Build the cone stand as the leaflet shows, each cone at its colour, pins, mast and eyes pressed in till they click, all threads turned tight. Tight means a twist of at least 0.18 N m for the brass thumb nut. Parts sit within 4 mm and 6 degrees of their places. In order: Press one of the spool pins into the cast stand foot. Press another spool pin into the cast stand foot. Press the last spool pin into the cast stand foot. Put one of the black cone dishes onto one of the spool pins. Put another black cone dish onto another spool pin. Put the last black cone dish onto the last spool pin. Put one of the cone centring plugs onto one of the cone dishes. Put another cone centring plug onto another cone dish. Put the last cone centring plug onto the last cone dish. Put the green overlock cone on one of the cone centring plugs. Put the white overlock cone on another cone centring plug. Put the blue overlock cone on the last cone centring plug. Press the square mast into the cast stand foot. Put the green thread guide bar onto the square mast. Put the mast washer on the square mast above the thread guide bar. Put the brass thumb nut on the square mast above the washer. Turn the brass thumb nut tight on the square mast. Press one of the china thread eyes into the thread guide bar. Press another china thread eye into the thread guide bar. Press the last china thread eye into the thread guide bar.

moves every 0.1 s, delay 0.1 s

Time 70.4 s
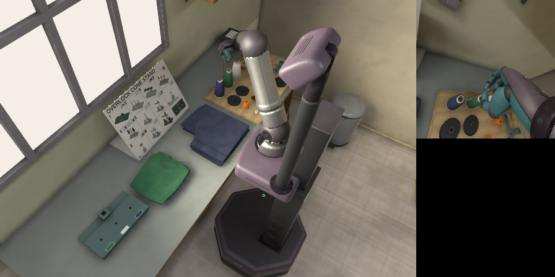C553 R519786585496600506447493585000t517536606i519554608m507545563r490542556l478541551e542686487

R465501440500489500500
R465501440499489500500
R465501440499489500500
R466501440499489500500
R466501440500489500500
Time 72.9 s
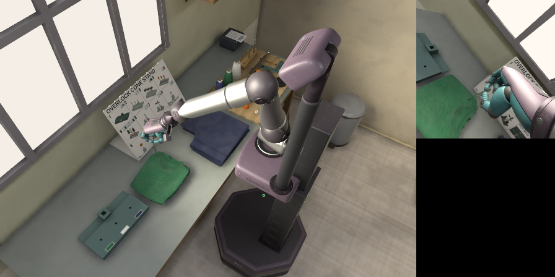C553 R442789455494600501401494515000t517536606i519554608m507545563r490542556l478541551e541687433

R466500441500489501500
R466501441499489501500
R466501440499490500500e482526466
R466501440499490500500e482528467
R466500441500490501500e482529468
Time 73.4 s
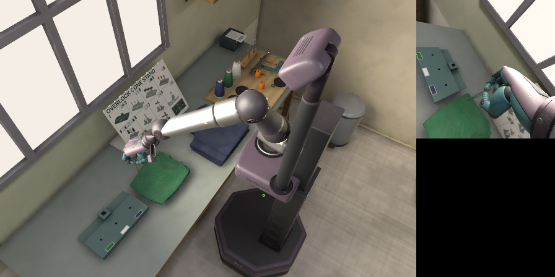C553 R425790427494600499400494497000t517536606i519554608m507545563r490542556l478541551e533696421

R466500440500491501500e481529474
R466500441500491501500e479530476
R466502441499491500500e478533478
R466504441499491500500e476536479
R466507441499492501500e474540482
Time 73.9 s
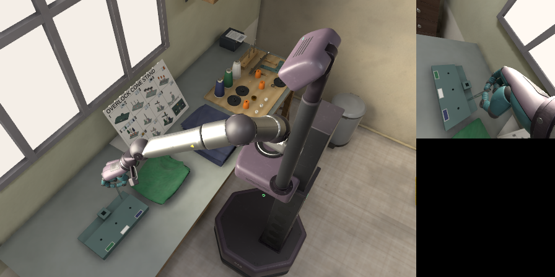C553 R411791404494600499401494485000t517536606i519554608m507545563r490542556l478541551e524709410

R467512442500493501500e472544484
R467518444500493501500
R471525449499494501500
R475532457499494501500
R482534469499496501500
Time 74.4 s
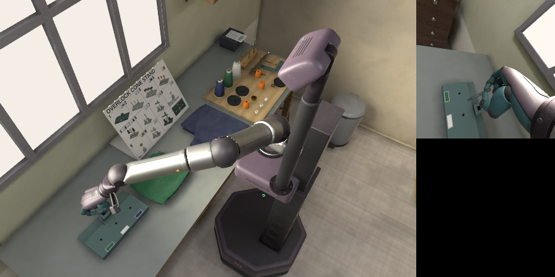C553 R396801379494600498404494474000t517536606i519554608m507545563r490542556l478541551e512729405

R489533481499497501500
R495526491499498501500
R499518497
R500510500500499500500
hold
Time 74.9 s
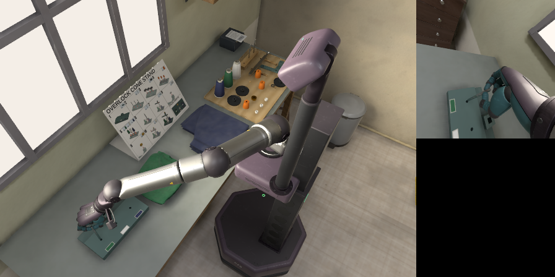C553 R394810375494600498404493472000t517536606i519554608m507545563r490542556l478541551e507739404

hold
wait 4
R503498502
hold
hold
hold
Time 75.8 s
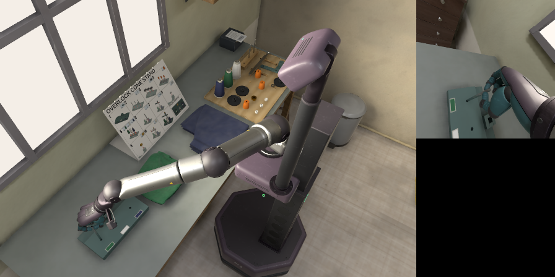C553 R394811375494600498404494472000t517536606i519554608m507545563r490542556l478541551e507739404

hold
hold
Rt502507497r500501500
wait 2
R502500501500500501500
R502501502
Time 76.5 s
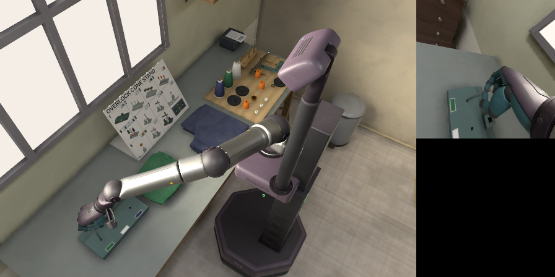C553 R394811375494600498404494472000t518536606i519554608m507545563r490543556l478541551e507739404

R502502502499500502500
R501503502499500502500
R501504501499500502500
R502505501
R502505501500500501500
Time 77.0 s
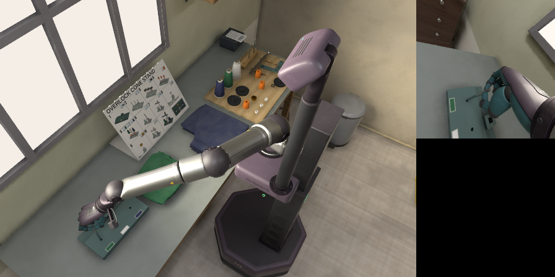C553 R394813376492600497404491472000t518536606i519554608m507545563r490543556l478541551e508739404

R502504501
R502504500
R501504500
R501504500
R501505501
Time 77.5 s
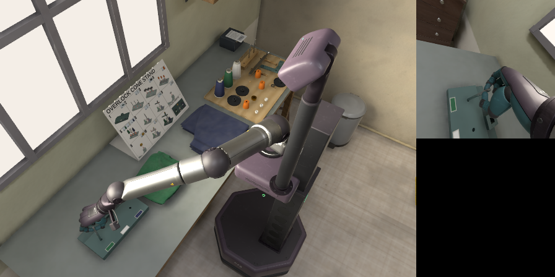C553 R394815376491600497405491472000t518536606i519554608m507545563r490543556l478541551e508739404

R502507501
R501499500
R502498501
hold
hold
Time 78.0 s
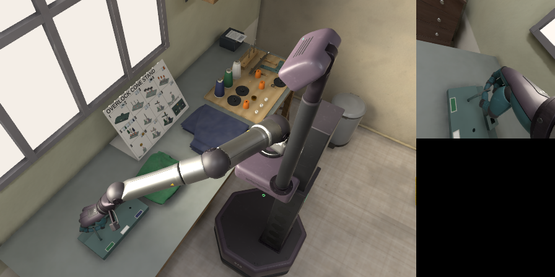C553 R394815376491600497405491472000t518536606i519554608m507545563r490543556l478541551e508740404

hold
hold
R502495501
R502492501
R501491501
R501494500
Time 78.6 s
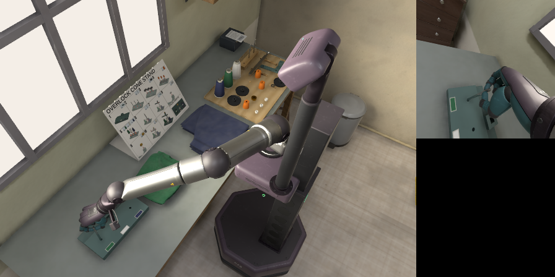C553 R394813376491600497405491472000t518536606i519554608m507545563r490543556l478541551e508739404

hold
hold
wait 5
R502499501501500500500
R502500501502500500500
R502501501
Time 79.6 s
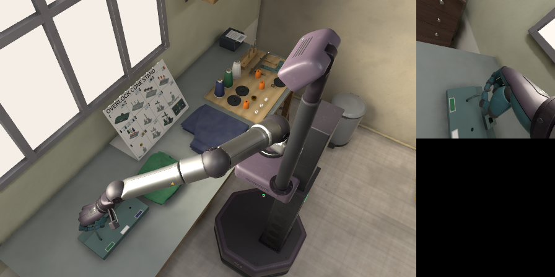C553 R394813376492600498404491472000t518536606i519554608m507545563r490543556l478541551e508739403

R502502501
R502503501
R502504501
R501505500
R501505500
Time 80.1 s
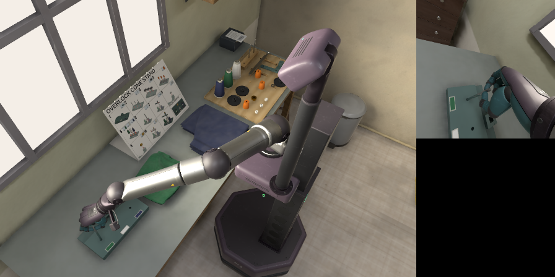C553 R394815376492600499405492472000t518536606i519554608m507545563r490543556l478541551e508740403

R501505500
R502504501
R502505501t500506498i501493496
R502505501
hold
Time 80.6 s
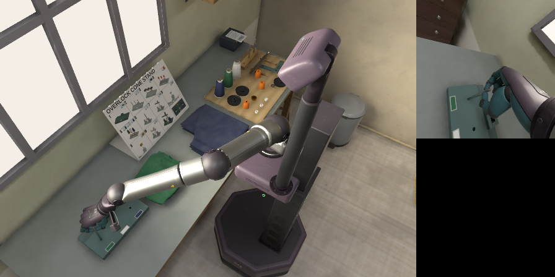C553 R394817376491600499405491472000t518536606i519554607m507545563r490543556l478541551e508741403

R501498500
hold
hold
hold
hold
hold
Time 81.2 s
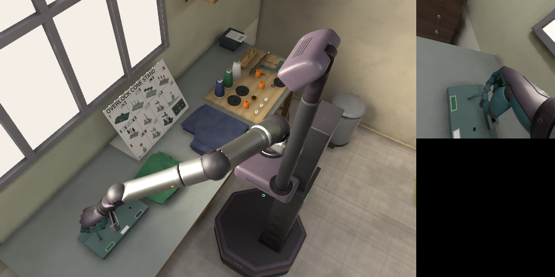C553 R394817376492600499405492472000t518536607i519554608m507545563r490543556l478541551e508741403

R502498501t502511494i503489493m500500501
R502500501t503519488i504483487r500500501
R502503501t504522485i505480484
R502505500i505479484r499500500
R502507500t503522485m500500499
R502508500r500500499
R502508501
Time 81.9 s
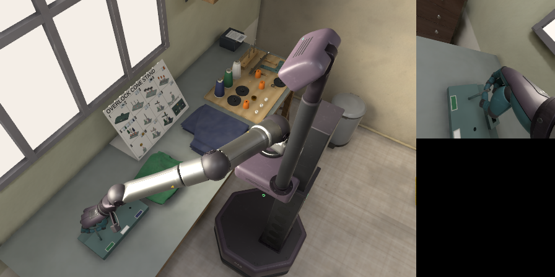C553 R394818376491600499405491472000t518536606i519554608m507545563r489543557l478541551e508742403

R503510501
R503510502
R503510502
hold
hold
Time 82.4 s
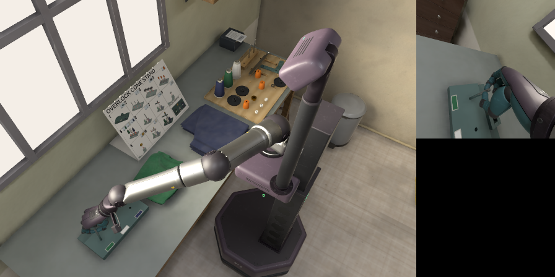C553 R394819376491600498405491472000t518536606i519554608m507545563r490543556l478541551e507742403

R502505501
R502503501
R502502501
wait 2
R502501501t502513493i503487492
Rt500501499i500498499
R502500501t500498500i500502500
R502499501t500495501i499504500
R502491501t500492501i499511500m500499502r500499502l500500502
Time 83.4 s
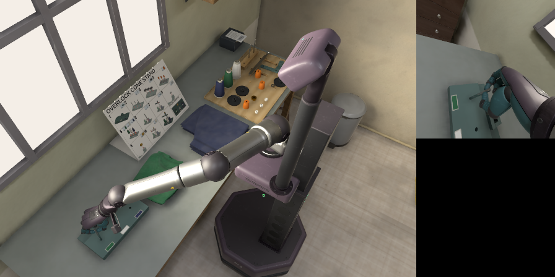C553 R395820376492600499404492472003t518533607i518557608m507545563r490543556l478541551e508742403

R502482501t500491501i499512499m500499506
R502469501t500497500i499507500m500499508r500498506l501498505
R503461502t500501499i500501500m500499507r500499504l500499503
R509458508m500500505l501499505
R516461517i500499500r500500502
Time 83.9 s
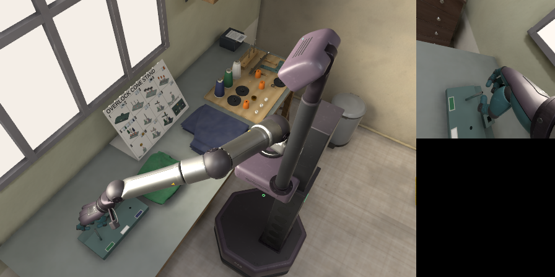C553 R395808377491600499405491471011t518528606i518565608m507543572r490541562l478540556e510736403

R527467530m500501502r500500502l501499503e521453508
R535473540500499499500r500500502e524445515
R543482548r500500502e526443521
R546489551e525446526
R548496552500499499500
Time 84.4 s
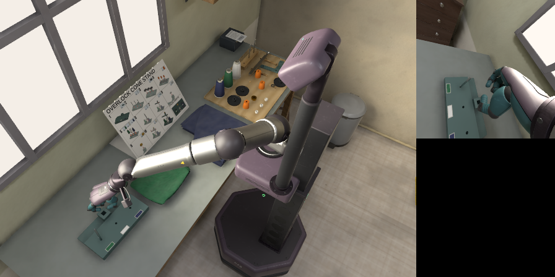C553 R409797393492600498405492471010t518529606i517565608m507544574r490541565l479539559e521713409

R548498552r500499501
R548499553500499499500
R547500553
R546500552e517465549
R544500550500499499500e517470549
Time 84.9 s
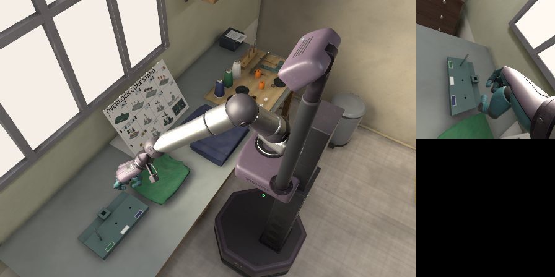C553 R429797416492600498405492470011t518529606i517565608m507544574r490540566l479539559e529694429

R540499544e516476543
R534499537e515483533
R525500527e511489522
R518500518e508493514
R510500510e504497507
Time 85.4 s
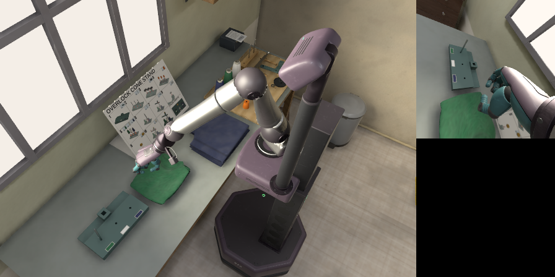C553 R442797430493600498405492469011t518529606i517565608m507544574r490540566l479539559e535686443

Re501499502
hold
hold
hold
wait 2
R501499502
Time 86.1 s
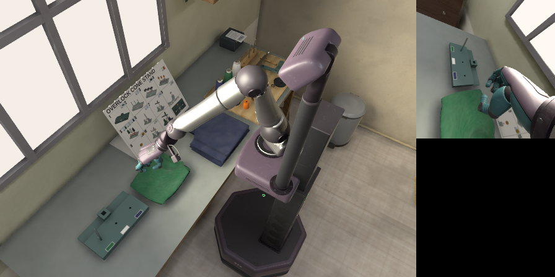C553 R443797432493600498405493469011t518529606i517565608m507544574r490540566l479539559e535686444

R500499505500501500500
R499499512500502500500
R497498519500504501500
R496497526499506502500
R495496533499508503500e498498515
R495496540499510503500e498498518
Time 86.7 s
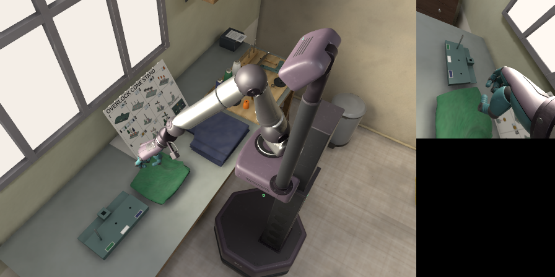C553 R442796440491600498403491475011t518529606i517565608m507544574r490540566l479539559e535686447

R495496548499512503500e498498519
R496496555499513503500e498498520
R499496561499515503500e499498522
R502495567500516503500e501498524
R506495572501518503500e503497525
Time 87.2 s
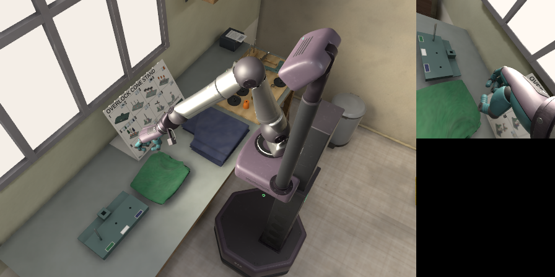C553 R439795461487599498401487493011t518529606i517565608m507544574r490540566l479539559e534685456

R511495577501519503500e505497525
R517496580501520503500e507497526
R523496582501521502500e509498526
R529497583502522501500e512497525
R536497583502522501500e514497524
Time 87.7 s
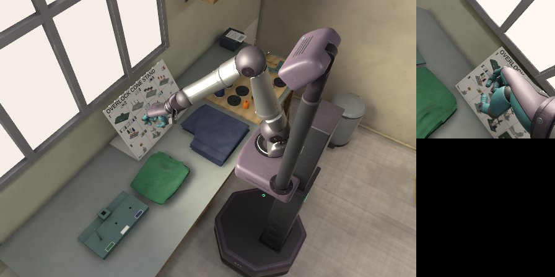C553 R446793498484599504404483524011t518529606i517565608m507544574r490540566l479539559e538683467

R543498581501522500500e515497523
R548498578501522499500e517497521
R553499573500523498500e518497519
R557500568500522498500e519497517
R560500562500522498500e520497515
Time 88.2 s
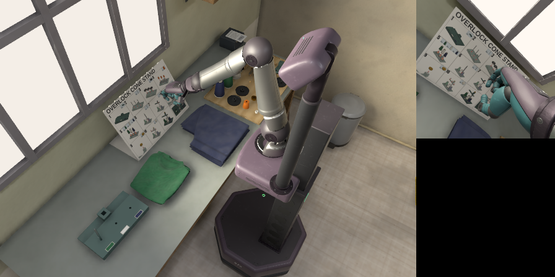C553 R464793528487599510416484552011t518529606i517565608m507544574r490540566l479539559e545682476

R562501555499520498500e520498512
R562501548499519498500e520498510
R562501542498518498500e519498508
R559501536498517498500e518498506
R557501530498516498500e516498504
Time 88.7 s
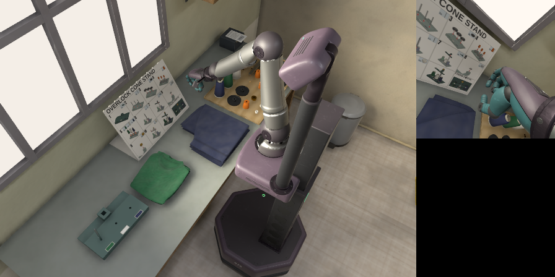C553 R490794550493599511434487574011t518529606i517565608m507544574r490540566l479539559e554681481

R553501525498515498500
R549501520498513499500
R544501516498512499500
R539501512497510499500
R533500509498508499500
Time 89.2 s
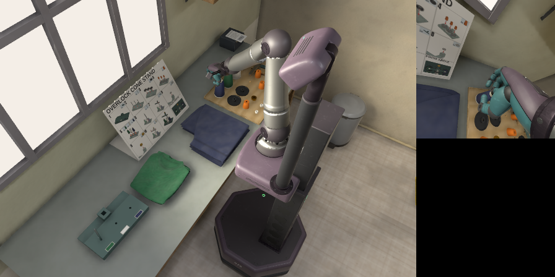C553 R513795560497600508452491587011t518529606i517565608m507544574r490540566l479539559e560680482

R528500507498507500500
R522500505499505500500
R516500503499504500500
R509500501
hold
